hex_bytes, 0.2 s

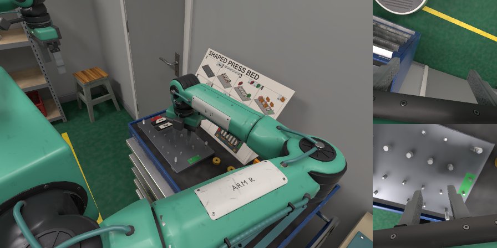R 11 522 538, -1 100 0, 89 0 -46, 41. L -428 318 665, 0 100 0, -73 0 69, 110. Base. Camera 593, 3 64 76, 100 -5 0

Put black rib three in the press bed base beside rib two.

698A188057FA7E95A38EB7FD804802800800800000800800800
